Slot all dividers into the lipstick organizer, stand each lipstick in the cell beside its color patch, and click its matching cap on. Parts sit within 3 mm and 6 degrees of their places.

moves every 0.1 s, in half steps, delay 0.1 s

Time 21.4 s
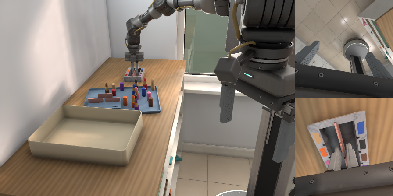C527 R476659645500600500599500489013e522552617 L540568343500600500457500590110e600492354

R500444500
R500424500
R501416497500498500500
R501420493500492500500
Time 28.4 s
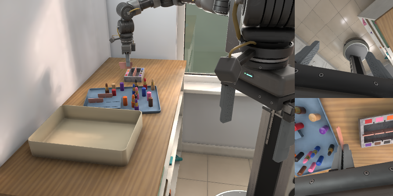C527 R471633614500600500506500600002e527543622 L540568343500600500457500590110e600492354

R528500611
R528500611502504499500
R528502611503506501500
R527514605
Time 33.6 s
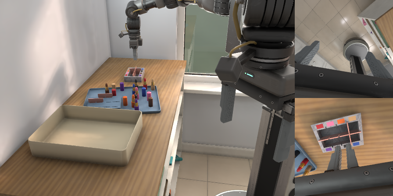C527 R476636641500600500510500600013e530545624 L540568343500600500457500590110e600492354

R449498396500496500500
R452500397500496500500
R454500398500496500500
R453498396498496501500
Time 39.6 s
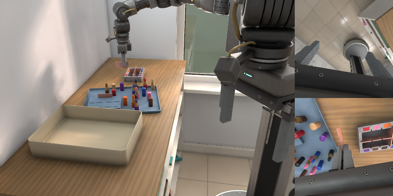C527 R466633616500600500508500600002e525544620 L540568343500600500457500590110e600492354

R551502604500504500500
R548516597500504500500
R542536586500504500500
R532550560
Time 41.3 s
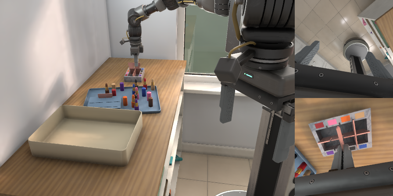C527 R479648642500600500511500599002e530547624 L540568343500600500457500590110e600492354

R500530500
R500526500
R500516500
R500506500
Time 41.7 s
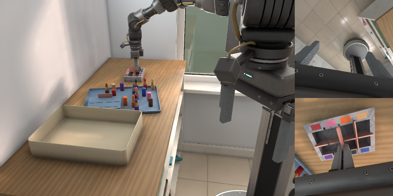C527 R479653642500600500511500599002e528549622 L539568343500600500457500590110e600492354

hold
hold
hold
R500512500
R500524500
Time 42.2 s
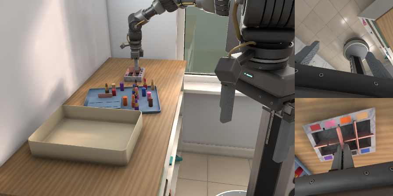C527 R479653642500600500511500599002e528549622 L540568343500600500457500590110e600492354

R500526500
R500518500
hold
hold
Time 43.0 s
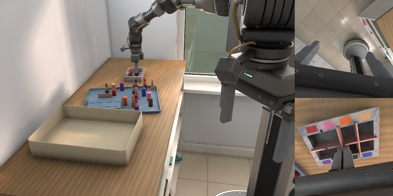C527 R479657642500600500511500599002e526551621 L540568343500600500457500590110e600492354

R500516500
hold
hold
hold
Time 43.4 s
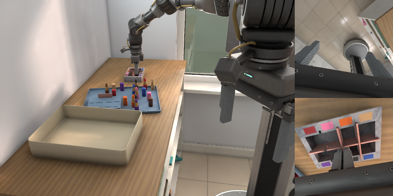C527 R479659642500600500511500599002e525552620 L540568343500600500457500590110e600492354

hold
R500500500500500500511
hold
hold
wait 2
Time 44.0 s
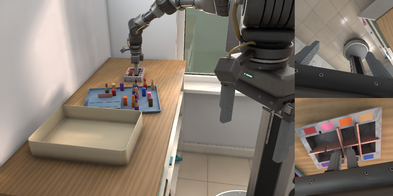C527 R479659642500600500511500599013e525552620 L540568343500600500457500590110e600492354

hold
R502492499
R500480500
R500458500
R500434500
R500414496
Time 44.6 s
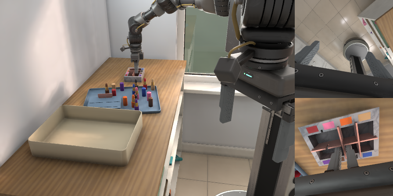C527 R479654642500600500511500599013e529548623 L539568343500600500457500590110e600492354

R496404487
R484416463499498498500
R469444433499496498500
R457476408501494497500
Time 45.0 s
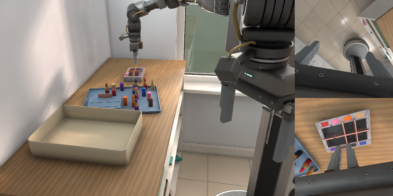C527 R477637637499600500511500599013e532545625 L540568343500600500457500590110e600492354

R452492399502494499500
R453498396500494500500
R457498399500494500500
R454498398
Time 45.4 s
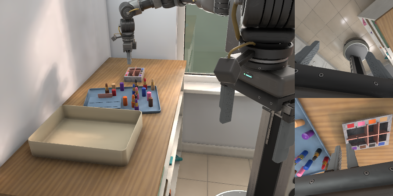C527 R468635617500600500507500600013e524545620 L539568343500600500457500590110e600492354

R455500399500496500500
R453500396498494501500e440496451
R453500396e440494447
R452500399500494500500
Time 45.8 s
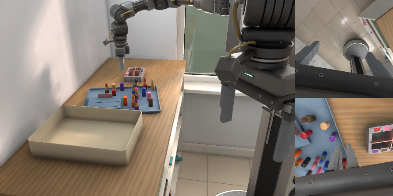C527 R459635597500600500503500600013e513544610 L540568343500600500457500590110e600491354

R456500401500494500500
R455500399500494500500
R456506401500496500500
R460516408500494500500
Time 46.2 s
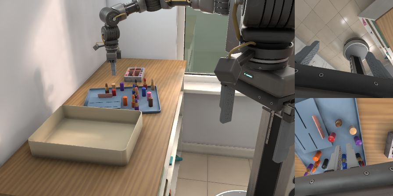C527 R450635577500600500499500600013e501545596 L540568343500600500457500590110e600491354

R467524429500494500500
R480528454
R490526480500498500500
R498518496
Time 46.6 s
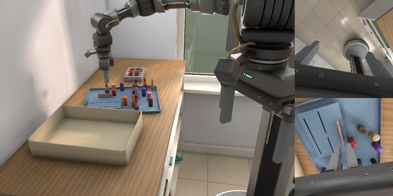C527 R444640564500600501496499600013e496548586 L539568343500600500457500590110e600491354

hold
hold
hold
hold
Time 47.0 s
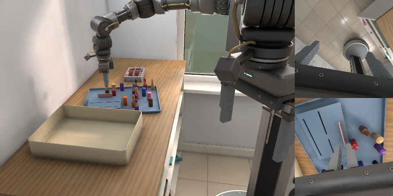C527 R444641564500600500496500600013e496549586 L540568343500600500457500590110e600491354

R500528500
R502558499
R502580499500498500500
R499574498
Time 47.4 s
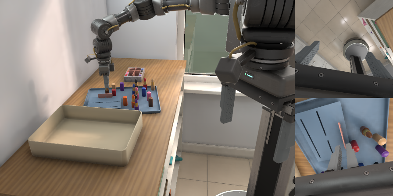C527 R444649564500600500496500600013e495554583 L540568343500600500457500590110e600491354

R500556500
R500534500
hold
R500504500
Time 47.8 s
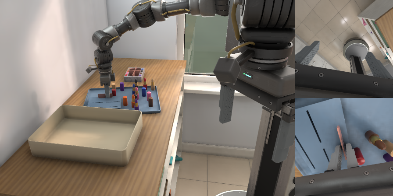C527 R444659564500600500495500600013e495559580 L539568343500600500457500590110e600491354

hold
hold
R500500500500500500487
hold
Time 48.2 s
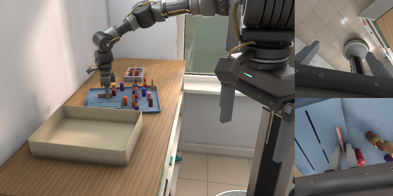C527 R444659564500600500495500600013e495559580 L539568343500600500457500590110e600491354

hold
hold
R502498499
R500486500
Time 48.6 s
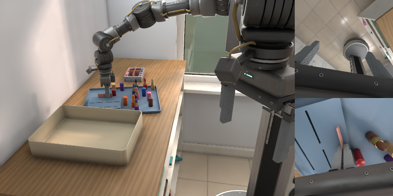C527 R444659564500600500495500600002e495559581 L540568343500600500457500590110e600491354

R500470500
R500444500
R502422499
R502402504e508442530
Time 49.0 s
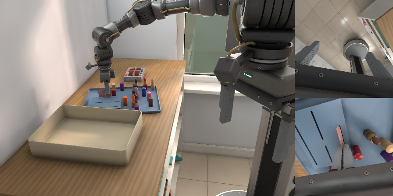C527 R444649564499600500495500600002e496553584 L539568343500600500457500590110e600491354

R507400514499502498500e511442532
R524424544499504498500e526456554
R538456577499506498500e542472571
R549486601502508499500
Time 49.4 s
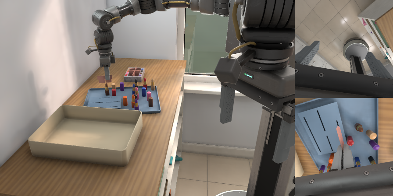C527 R448634572500600500497500600002e501545595 L540568343500600500457500590110e600492354

R551494604500508500500
R553500603500506500500
R550498602500506500500
R549498601500506500500
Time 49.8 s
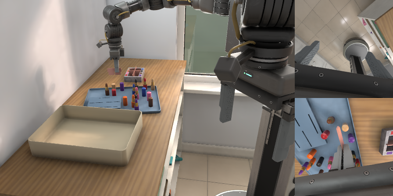C527 R458633593500600500502500600002e512544610 L540568343500600500457500590110e600492354

R551500600500508500500
R553500603500508500500
R552500606502508499500
R551502604500508500500
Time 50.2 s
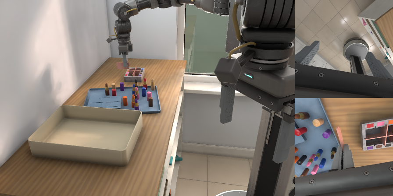C527 R469633615500600500508500600002e525544620 L540568343500600500457500590110e600492354

R550508598500506500500
R546524589500504500500
R537542575502504499500
R522552545
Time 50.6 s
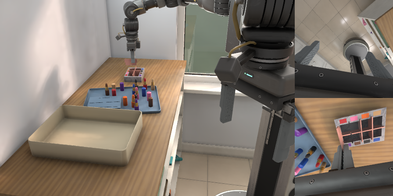C527 R477638631500600500511500599002e533545626 L540568343500600500457500590110e600492354

R508550521
R499536503
R499520498
hold
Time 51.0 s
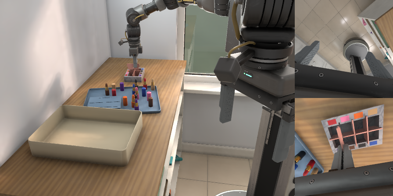C527 R478646633500600501512499599002e531546625 L539568343500600500457500590110e600492354

hold
R502500499
hold
hold
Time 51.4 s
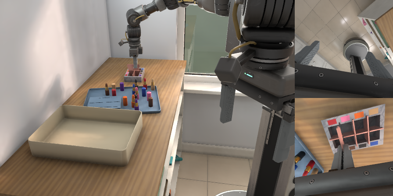C527 R478646633500600501512499599002e531546625 L540568343500600500457500590110e600492354

R500508500
R500516500
R500526500498500501500
R500530500
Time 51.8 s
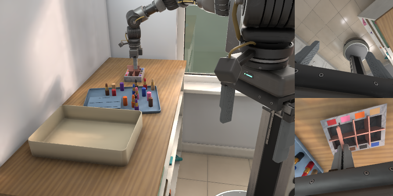C527 R478649633500600500512500599002e530547624 L540568343500600500457500590110e600492354

R501526502
R500518500
hold
hold
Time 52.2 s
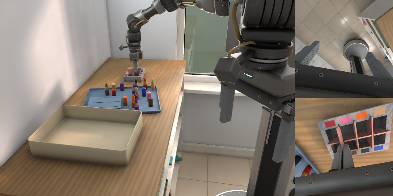C527 R478653633500600500512500599002e529548623 L539568343500600500457500590110e600492354

hold
hold
R500512500
R500524500
R500526500
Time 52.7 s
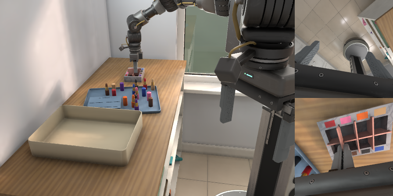C527 R478655633500600500512500599002e528549622 L540568343500600500457500590110e600492354

R500518500
hold
hold
hold
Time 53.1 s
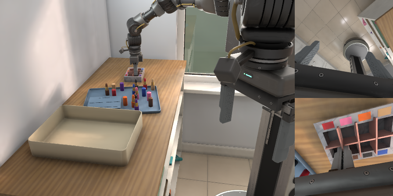C527 R478657633500600500512500599002e527550621 L539568343500600500457500590110e600492354

hold
hold
R500508500
R500514500
R500512500
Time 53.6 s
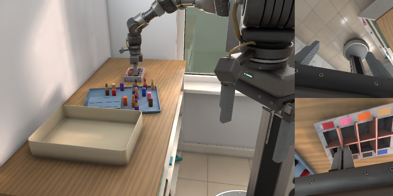C527 R478658633500600500512500599002e526551621 L540568343500600500457500590110e600492354

hold
hold
R500500500500500500511
hold
hold
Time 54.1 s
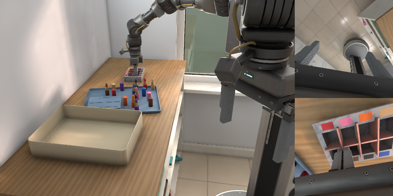C527 R478659633500600500512500599002e526551621 L540568343500600500457500590110e600492354

hold
hold
hold
R500492500
R500480500
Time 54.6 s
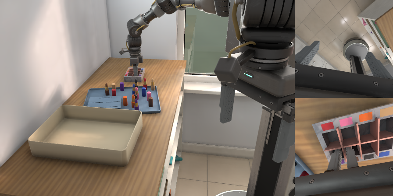C527 R478659633500600500512500599013e526551621 L540568343500600500457500590110e600492354

R500458500
R502434499
R505416496500502500500
R507408492500508500500
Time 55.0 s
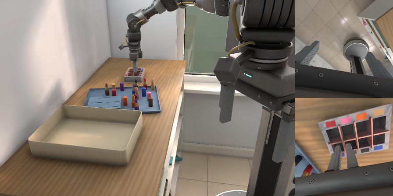C527 R478647633499600500512500599013e531547625 L539568343500600500457500590110e600492354

R517420472499518498500
R533446444499530498500
R546472422501538497500e545500523 Le498500501
R553488412500540500500
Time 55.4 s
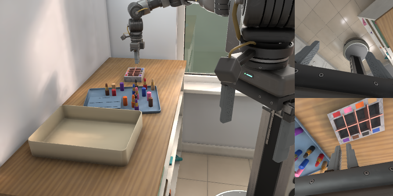C527 R484635624500600500529500596013e540544629 L540568343500600500457500590110e600492354

R553496409500540500500
R556500410499542498500
R554504411499542498500
R554508411497540499500
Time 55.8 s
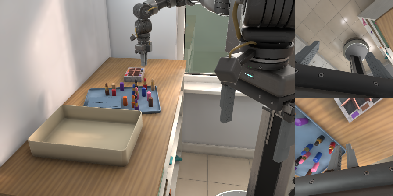C527 R494635606499600501555500584013e545545631 L540568343500600500457500590110e600492354

R548516421497540499500
R539526434497542499500
R527530455499536498500
R512526479499522498500
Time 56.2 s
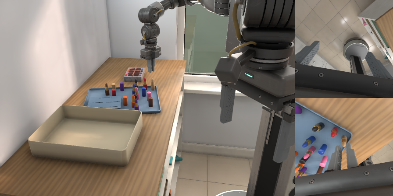C527 R502640593500600501576500565013e542545630 L540568343500600500457500590110e600492354

R504518494499512498500
hold
hold
hold
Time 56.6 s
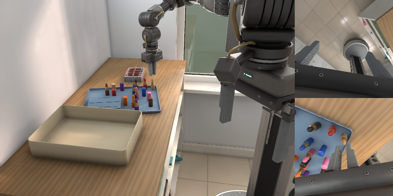C527 R502641593500600500578500562013e541545630 L539568343500600500457500590110e600492354

hold
R500500500
R500522500500500500514
R501560497
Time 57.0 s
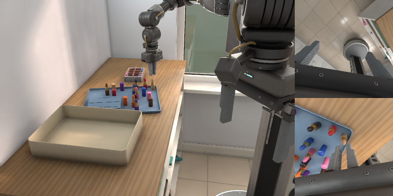C527 R502642592500600500578500562014e541545630 L540568343500600500457500590110e600492354

R502576499
R500556500
R500528500
hold
